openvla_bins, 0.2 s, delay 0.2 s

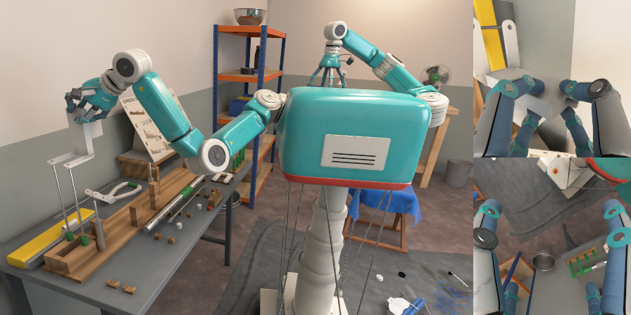R 378 -301 1150, -4 93 37, -99 -7 7, 126, tips 0 -73 123, 72 0 123, 0 72 123, -72 0 123. L -410 -115 712, -80 46 38, -57 -37 -74, 26, tips 0 20 122, 20 0 122, 0 -20 122, -19 0 123. Base. Camera 584, 4 -93 -37

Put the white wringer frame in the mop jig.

128 128 128 128 128 128 255 128 128 128 128 128 128 128 128 128 128 128 128 128 131 129 128 128 128 23 128 128 128 128 128 128 128 128 128 128 128 128 128 128 128
